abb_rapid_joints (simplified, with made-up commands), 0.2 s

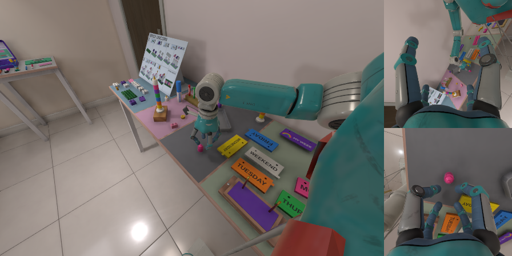R joints 9 33 -24 95 -146 90 -33, 365 -330 69, -1 0 -100, -52 -85 0, 39, tips 0 -26 123, 26 0 123, 0 26 123, -26 0 123. L joints 54 27 -17 93 -61 89 -143, 402 46 558, -41 -87 -28, -88 46 -12, 126, tips 0 73 123, 73 0 123, 0 -73 123, -73 0 123. Torso joints 633. Base. Head -42 42. Camera 138 -56 454, 55 -50 -67, -67 -74 0
T_ROB_R: MoveAbsJ [9.4,33.0,-24.3,94.7,-146.0,89.5,-32.8], v10, fine, tool0;
T_ROB_R: g_MoveTo 39.3;
T_ROB_R: Set_thumb [0.0,-26.4,123.0];
T_ROB_R: Set_index [26.2,0.0,122.9];
T_ROB_R: Set_middle [0.0,26.3,122.9];
T_ROB_R: Set_ring [-25.9,0.0,123.1];
T_ROB_L: MoveAbsJ [54.5,26.7,-16.6,92.5,-61.5,88.5,-143.5], v10, fine, tool0;
T_ROB_L: g_MoveTo 126.1;
T_ROB_L: Set_thumb [0.0,72.7,123.1];
T_ROB_L: Set_index [72.8,0.0,123.1];
T_ROB_L: Set_middle [0.0,-72.8,123.1];
T_ROB_L: Set_ring [-72.8,0.0,123.1];
Set_torso [633.2];
Set_base [0.0,0.0,0.0];
Set_head [-42.1,42.0];

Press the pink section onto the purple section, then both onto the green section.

T_ROB_R: MoveAbsJ [10.6,32.2,-24.9,91.7,-146.3,88.0,-33.5], v60, fine, tool0;
T_ROB_R: g_MoveTo 40.0;
T_ROB_R: Set_thumb [0.0,-27.3,122.4];
T_ROB_R: Set_index [26.6,0.0,122.9];
T_ROB_R: Set_middle [0.0,27.2,123.2];
T_ROB_R: Set_ring [-26.5,0.0,122.7];
T_ROB_L: MoveAbsJ [54.5,26.7,-16.6,92.4,-61.5,88.6,-143.6], v10, fine, tool0;
Set_base [-0.1,0.0,0.0];
